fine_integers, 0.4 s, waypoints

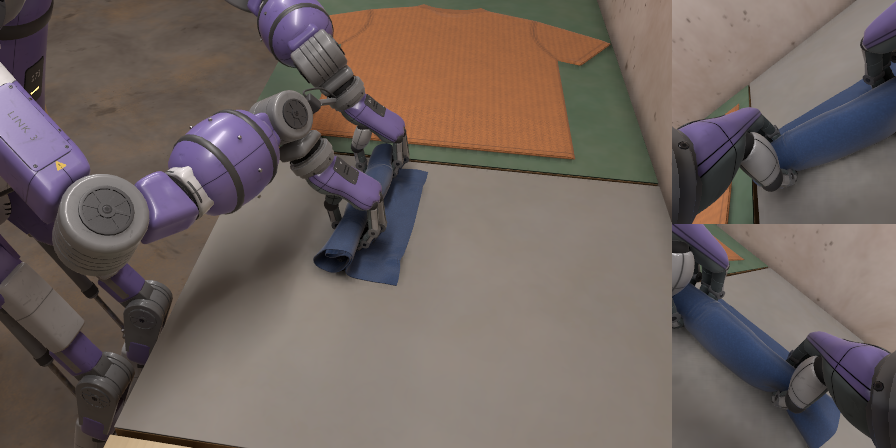R 541 -35 842, 1 0 -100, 100 1 1, 16, tips 15 28 124, 21 59 125, 4 59 125, -13 55 122. L 557 134 842, 1 0 -100, -100 -1 -1, 21, tips 15 -24 124, 21 -62 125, 4 -59 125, -13 -55 122. Base. Camera 652 -844 1508, -13 77 -62, 98 18 1
54073,-3464,84218,22078,22268,33,1647,1531,2776,12415,2100,5944,12549,417,5902,12524,-1295,5501,12213,55683,13383,84215,-22274,22058,-117,2104,1519,-2447,12402,2054,-6226,12534,411,-5876,12485,-1258,-5547,12184,0,0,0

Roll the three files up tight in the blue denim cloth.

54045,-3774,89286,22148,22358,-130,1405,1555,2945,12357,2095,5851,12526,416,5811,12532,-1288,5310,12174,55240,13109,89287,-22355,22136,63,1876,1495,-2579,12407,2051,-6106,12510,412,-5867,12553,-1258,-5525,12180,11,2,0
